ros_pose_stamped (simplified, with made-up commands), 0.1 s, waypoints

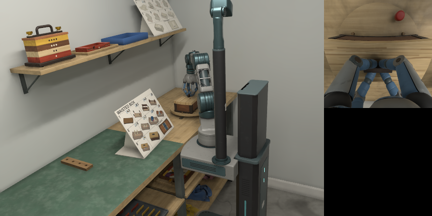R 438 -515 132, 8 -2 -100, 70 71 4, 17, tips 0 -16 155, 16 0 156, 0 20 157, -21 0 156. Base. Camera -527 1327 817, 52 -78 -35, -85 -52 -9
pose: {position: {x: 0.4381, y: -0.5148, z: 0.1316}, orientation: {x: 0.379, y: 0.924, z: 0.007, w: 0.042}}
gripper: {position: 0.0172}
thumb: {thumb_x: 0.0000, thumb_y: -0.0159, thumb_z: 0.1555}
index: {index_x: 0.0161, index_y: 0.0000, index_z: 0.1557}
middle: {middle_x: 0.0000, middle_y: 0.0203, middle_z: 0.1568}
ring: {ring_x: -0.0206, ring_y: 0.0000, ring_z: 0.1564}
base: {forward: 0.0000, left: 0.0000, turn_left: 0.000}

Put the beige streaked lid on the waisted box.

pose: {position: {x: 0.4381, y: -0.5148, z: 0.1333}, orientation: {x: 0.379, y: 0.925, z: 0.007, w: 0.042}}
gripper: {position: 0.0023}
thumb: {thumb_x: -0.0010, thumb_y: 0.0080, thumb_z: 0.1407}
index: {index_x: -0.0219, index_y: 0.0020, index_z: 0.1248}
middle: {middle_x: -0.0030, middle_y: -0.0247, middle_z: 0.1198}
ring: {ring_x: 0.0234, ring_y: 0.0020, ring_z: 0.1223}
base: {forward: 0.0002, left: 0.0000, turn_left: 0.000}
